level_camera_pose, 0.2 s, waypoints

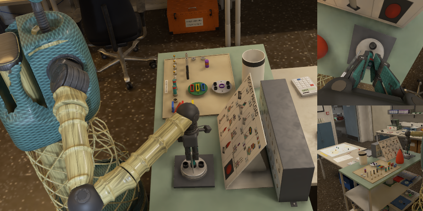R -25 1232 1047, 0 100 0, -6 0 -100, 14. Base. Camera 1349, -9 67 74, 99 13 0
R494808512500600500494500400014 B500500500

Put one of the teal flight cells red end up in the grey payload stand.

R494809512500600500494500400000
